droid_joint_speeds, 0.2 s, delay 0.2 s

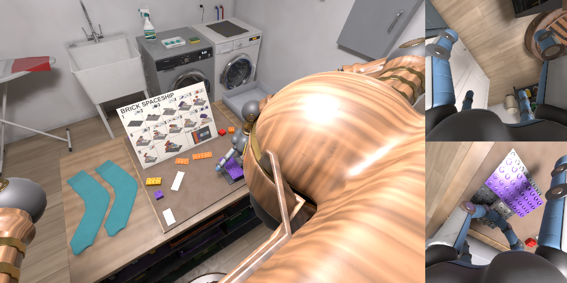R joints 104 99 -126 127 74 -56 46, 333 -577 927, 0 0 -100, 93 -36 0, 0, tips 0 -7 162, 138 0 165, 0 8 162, -137 0 165. L joints -28 76 88 116 -79 -98 4, 554 476 1067, 0 0 -100, 0 -100 0, 195, tips 0 110 179, 110 0 179, 0 -110 179, -110 0 179. Torso joints 427. Base. Head -50 48. Camera 86 -63 1669, 43 -50 -75, -76 -65 0

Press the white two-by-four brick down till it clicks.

[-0.02, -0.05, -0.03, -0.05, -0.04, 0.01, -0.01, 1.00, 0.000, 0.037, -0.033, -0.042, 0.000, 0.026, 0.000, -0.051, -0.049, 0.032, 0.000, 0.022, -0.01, 0.00, 0.00, 0.00, 0.00, 0.00, 0.01, 0.00, 0.000, 0.000, 0.000, 0.000, 0.000, 0.000, 0.000, 0.000, 0.000, 0.000, 0.000, 0.000, -0.001, 0.000, 0.000, 0.00, 0.00, 0.00]
